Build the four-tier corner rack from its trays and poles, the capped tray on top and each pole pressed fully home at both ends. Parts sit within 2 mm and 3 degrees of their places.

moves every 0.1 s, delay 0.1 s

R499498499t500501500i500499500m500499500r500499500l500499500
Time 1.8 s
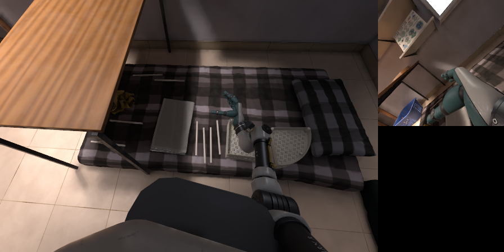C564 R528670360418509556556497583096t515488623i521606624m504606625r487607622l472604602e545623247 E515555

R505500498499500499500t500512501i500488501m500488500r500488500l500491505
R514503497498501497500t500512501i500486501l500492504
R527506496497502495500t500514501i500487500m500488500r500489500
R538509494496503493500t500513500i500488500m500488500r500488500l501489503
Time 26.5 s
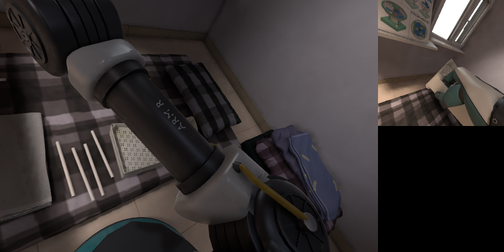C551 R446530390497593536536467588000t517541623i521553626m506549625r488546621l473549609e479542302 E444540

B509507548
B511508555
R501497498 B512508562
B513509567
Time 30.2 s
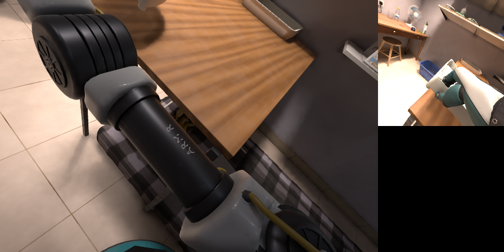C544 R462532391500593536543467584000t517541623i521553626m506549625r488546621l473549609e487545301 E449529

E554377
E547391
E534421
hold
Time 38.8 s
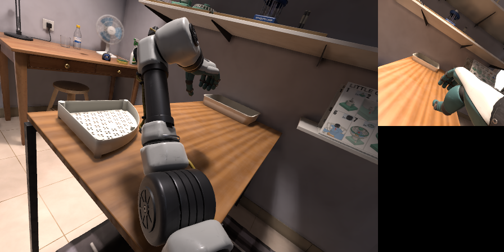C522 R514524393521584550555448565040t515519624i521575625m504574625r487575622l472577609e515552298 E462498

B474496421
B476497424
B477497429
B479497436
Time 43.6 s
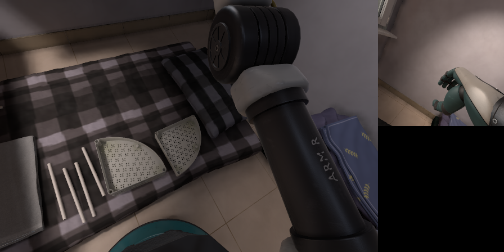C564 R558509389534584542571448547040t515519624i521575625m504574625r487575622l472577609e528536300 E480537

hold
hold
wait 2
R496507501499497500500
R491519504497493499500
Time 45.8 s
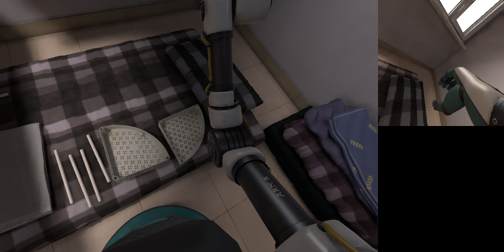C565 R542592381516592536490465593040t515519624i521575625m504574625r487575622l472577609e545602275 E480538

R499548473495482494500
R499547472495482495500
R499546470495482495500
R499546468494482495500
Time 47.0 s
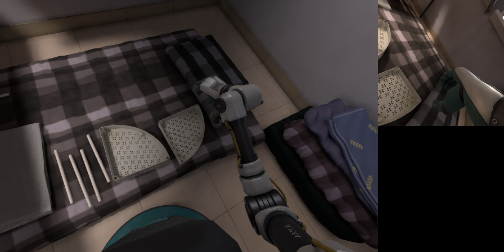C565 R541650341506597524424489564040t515519624i521575625m504574625r487575622l472577609e573617237 E480538

R501541462495487504500
R501540462495489505500
R501540462496491507500
R500540461497492508500
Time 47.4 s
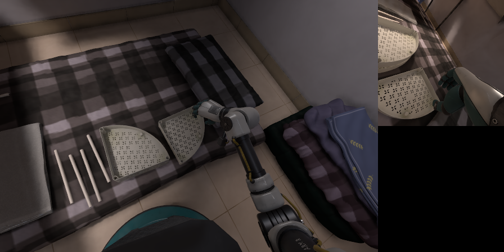C565 R541668326496598517414488550040t515519624i521575625m504574625r487575622l472577609e580616228 E480538

R501541461498495509500
R500541462498498510500
R501539465499502510500
R500535468500505510500
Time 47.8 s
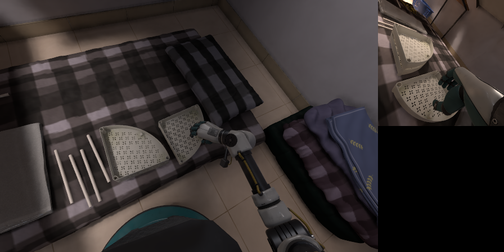C565 R540686310482597514414478545040t515519624i521575625m504574625r487575622l472577609e582615220 E480538

R500528475501506507500
R500521482501505505500
R500510491
R500502496500501501500
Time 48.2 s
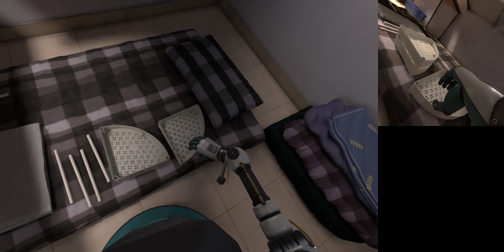C565 R540697301474595517420469551040t515519624i521575625m504574625r487575622l472577609e582615216 E480538

hold
hold
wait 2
R500498501
R500498502
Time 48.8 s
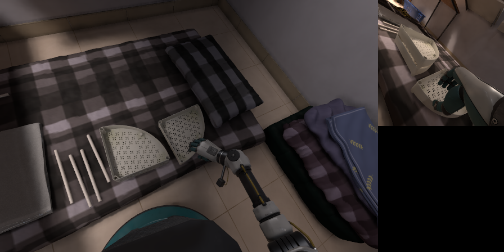C565 R540698300474595517420469552040t515519624i521575625m504574625r487575622l472577609e582615216 E480538

hold
hold
hold
R499507500
R499517500
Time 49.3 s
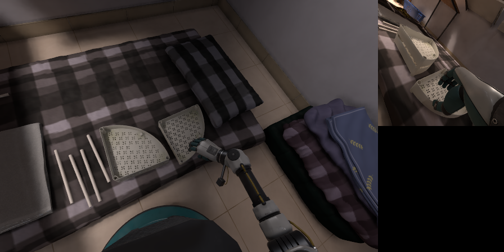C565 R540698301474595517420469552040t515519624i521575625m504574625r487575622l472577609e581616217 E480538

R498524500
R499525499
R499523499
R500520499
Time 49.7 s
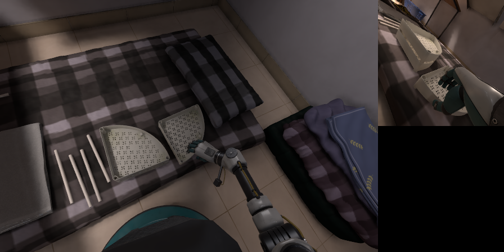C565 R540708301474595517420469552040t515519624i521575625m504574625r487575622l472577609e576618223 E480538

R500517500
R500515500
R499509500
hold
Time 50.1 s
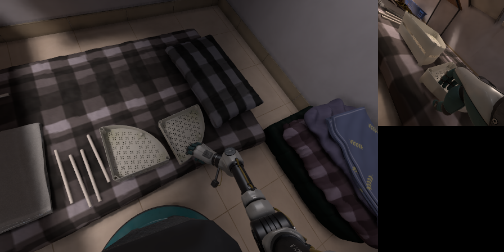C565 R540716301474595517420469552040t515519624i521575625m504574625r487575622l472577609e572619229 E480538

hold
hold
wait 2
R501499499
hold
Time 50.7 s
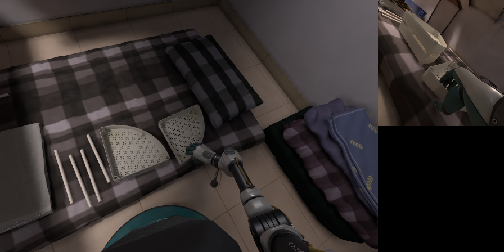C565 R540716301474595517420469552040t515519624i521575625m504574625r487575622l472577609e572619229 E480538

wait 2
Rt500504500i500495500m500496500r500495500l500494500
hold
Rt500504500i500495500m500496500r500495500l500494500
Rt500503500i500495500m500496500r500495500l500495500
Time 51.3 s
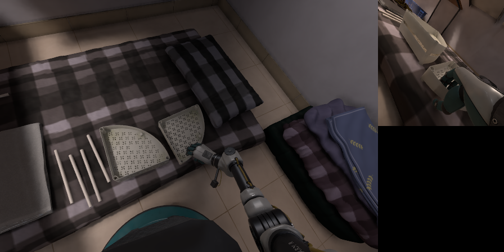C565 R540716301474595517420469552032t515523624i521570625m504570625r487570622l472572609e572619229 E480538

Rt500503500i500495500m500496500r500495500l500495500
Rt500503500i500495500m500496500r500495500l500495500
Rt500504500i500495500m500496500r500495500l500495500
Rt500504500i500495500m500496500r500495500l500495500
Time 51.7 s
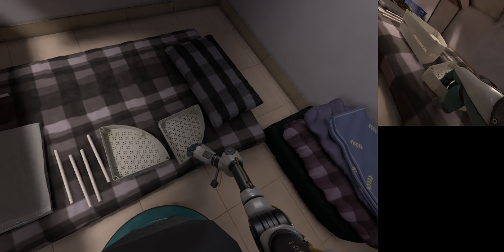C565 R540716301474595517420469552023t515526624i521564625m504566625r487564622l472565609e572619229 E480538

Rt500504500i500495500m500496500r500495500l500495500
Rt500504500i500495500m499496500r500495500l500495500
Rt500504500i500495500m499496500r500495500l500495500
Rt500504500i500494500m500496500r500495500l501495500
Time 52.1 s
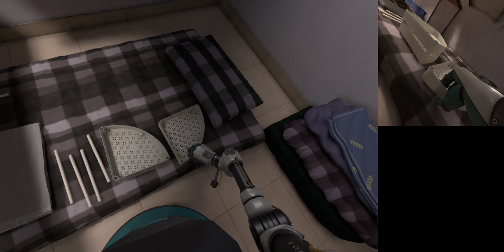C565 R540716301474595517420469552013t515531624i521558626m504560625r487557622l472559609e572619229 E480538

Rt500504500i500494499m500496500r500495500l501495500
Rt500504500i500496499m500496500r500496500
Rt500504500i500500499m500496500l500498500
Rt500499500i500501500m500495500
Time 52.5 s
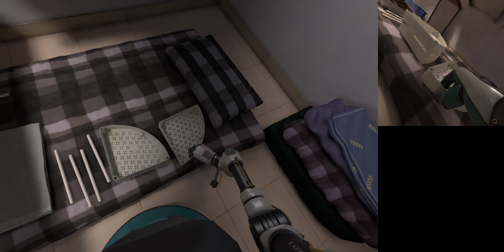C565 R540716301474595517420469552004t515535624i521553625m504555625r487552622l473553609e572619229 E480538

Rt500501500i500499500m501500500r500498500l500498500
Rt501513495i499492497m500498498r500498500
Rt503528489i499485494m500495497r500500499l500501500
Rt504535482i499481491m500492496r500499500l501498499
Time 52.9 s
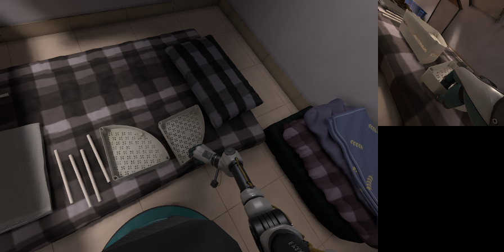C565 R540716301474595517420469552000t516538624i521553625m504552624r487550622l472552609e572619229 E480538

Rt504532484r501495498
Ri498479490r501494497
Rm501493496r501494497
Rt503530484i499478489r501496498
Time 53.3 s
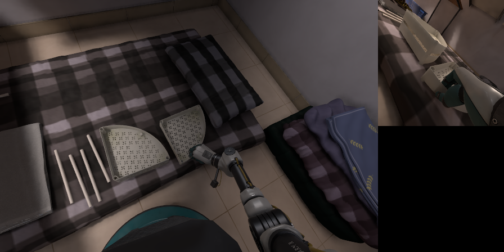C565 R540717301474595517420469552000t516541623i521554626m504551623r487549621l473551609e572619229 E480538

Rm501494497l499499500
hold
hold
R500497500t501530484l501498500
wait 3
R499490499
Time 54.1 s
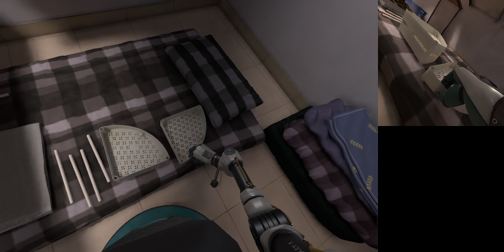C565 R540716301474595517420469552000t517540623i521553626m504550623r488548621l473550609e572619229 E480538

R499482499
R500476499
R500475500l501498499
R500476500
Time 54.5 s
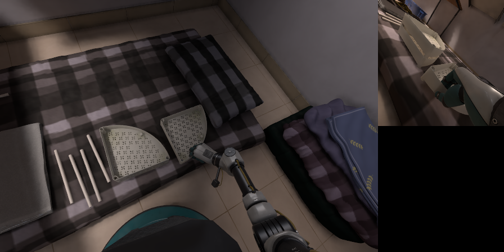C565 R540710301474595516420469552000t517540623i521554626m504550623r488548621l473550609e576618222 E480538

R500479500
R499486500
hold
Rt500530485i498477489r500498499
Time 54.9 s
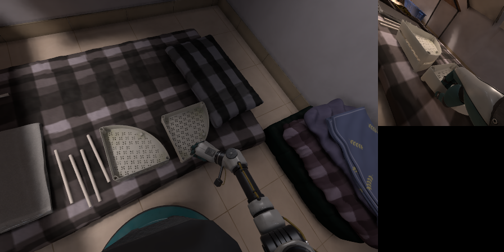C565 R540704301474595516420469552000t517540623i521554626m504550623r488548621l473549609e579617219 E480538

hold
hold
hold
Rt503529485l502498499
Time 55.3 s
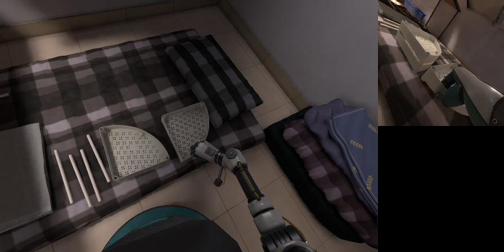C565 R540704301474595516420469552000t516540623i520553626m504550623r487548621l473549609e578617219 E480538

Rt502530485
hold
Rt501530485l501499500
hold
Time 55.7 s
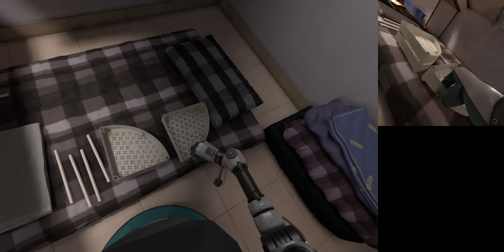C565 R540704301474595516420469552000t517540623i520553626m504550623r487548621l473549609e578617219 E480538

Rt500530484
hold
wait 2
R497491507502499501500
R493482515503498502500
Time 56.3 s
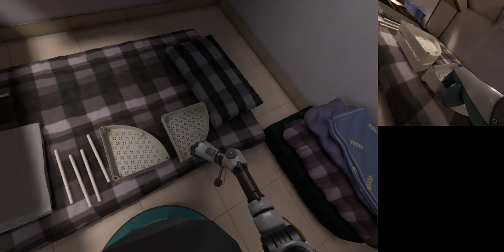C565 R540704301474595516420469552000t516540623i520553626m504550624r487548621l473549609e578617219 E480538

R488471525505497503500
R485465530505496504500
R482459533505495504500
R481456534505494504500
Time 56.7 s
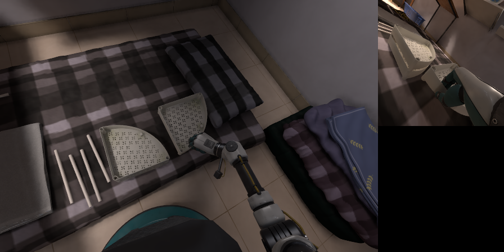C565 R534692312469593520419463546000t516540623i520553626m504550624r487548621l473549609e578617225 E480538

R480454532506494504500
R481452530505494504500
R481450527505494503500
R481449527504493503500
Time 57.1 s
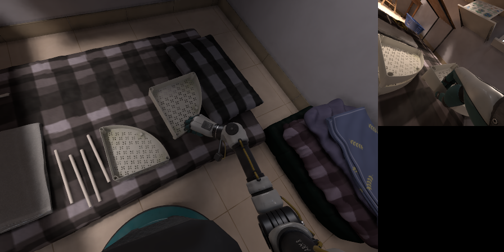C565 R527674325462590523418456536000t516540623i520554626m504550624r487548621l473549609e578616234 E480538

R481448525504493503500
R482447524503493502500
R482446521503493502500
R483445520502494501500
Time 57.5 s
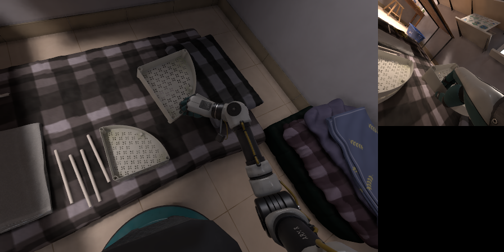C565 R519653335458588523416453526000t516540623i520554626m504550624r487548621l473549609e575614244 E480538

R483444519501494500500
R484443518500494499500
R485444517499494499500
R486442517498495498500
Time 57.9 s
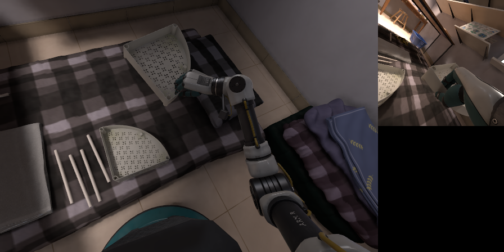C565 R512631343456588519414453519000t516540623i520554626m504550624r487548621l473549609e570610257 E480538

R486442517496497497500
R486443518495498496500
R485443519495499496500
R485443519495500496500
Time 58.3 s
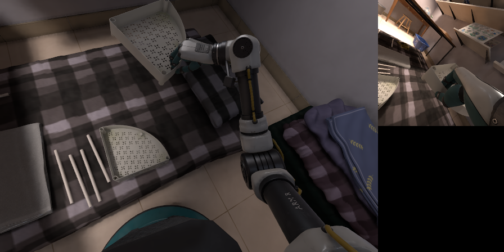C565 R507608351460591511411459518000t516540623i520553626m504550624r487548621l473549609e560602273 E480538

R485444519494501496500
R484444520495501497500
R482445520496502497500
R481445519498503497500
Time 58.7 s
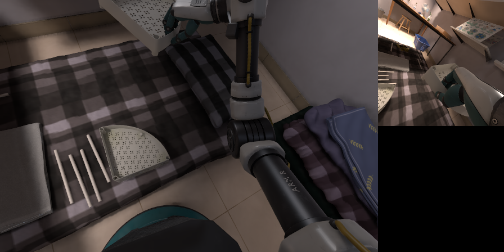C565 R501586359465594503409465522000t516540623i520553626m504550624r487548621l473549609e547587288 E480538

R481444518500504497500
R482444517501504498500
R483444515503504498500
R483445515505504498500
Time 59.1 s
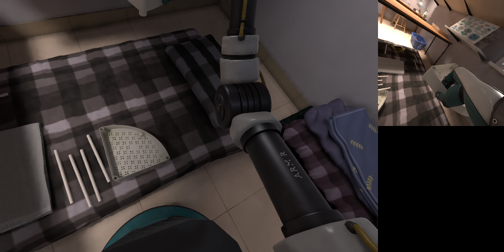C565 R494564367469595503409469527000t516540623i520553626m504550624r487548621l473549609e536568297 E480538

R484446513506505499500
R487450512507505499500
R492459508507504499500
R494469505506503499500
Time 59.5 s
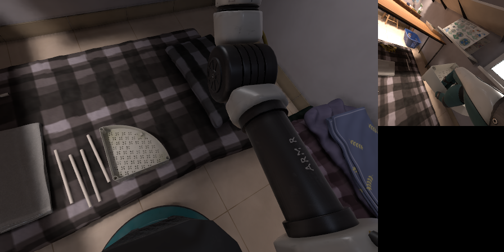C565 R488544373472595512410469531000t516540623i520554626m504550624r487548621l473549609e529551300 E480538

R497483502
hold
hold
hold
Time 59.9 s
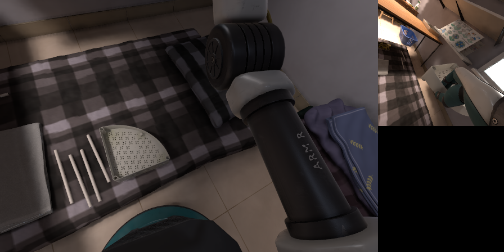C565 R488538375473595515410469532000t516540623i520553626m504550624r487548621l473549609e528548300 E480538

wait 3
R499498498
hold
hold
R500498498 B500500502
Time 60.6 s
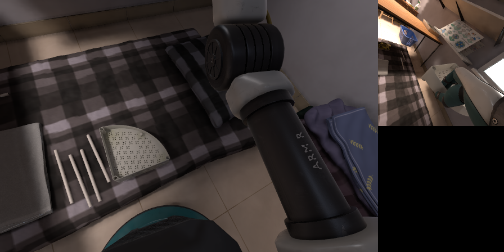C565 R487538374473595515410469532000t516540623i520553626m504550624r487548621l473549609e528548300 E480538

B499500507
B498499516
B498499525
B497499533
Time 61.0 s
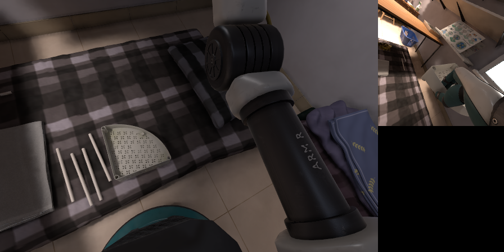C565 R488538374473595515410469532000t516540623i520553626m504550624r487548621l473549609e527548300 E480538

B497499541
B496498549
R499497498 B495498555
B494497561
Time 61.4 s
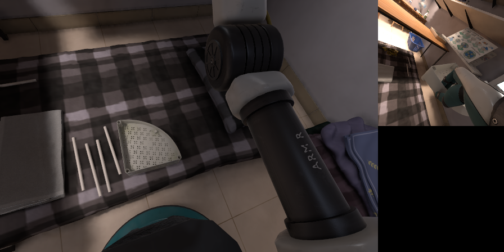C565 R487538374473595515410469532000t516540623i520553626m504550624r487548621l473549609e526548300 E480538

B494497568
B494497573
B494497577
B493497580
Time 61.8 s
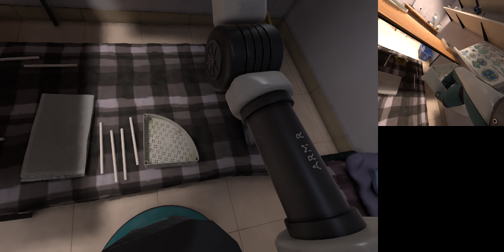C565 R487538374473595515410469532000t516540623i520553626m504550624r487548621l473549609e525548300 E480538

B493497584
B493496584
B493496585
B492496586
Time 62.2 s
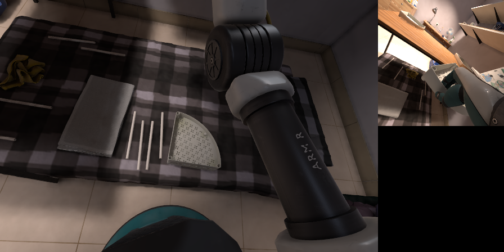C565 R487538374473595515410469532000t516540623i520553626m504550624r487548621l473549609e525548300 E480538

B493497586
B493497583
B493497580
B493497576
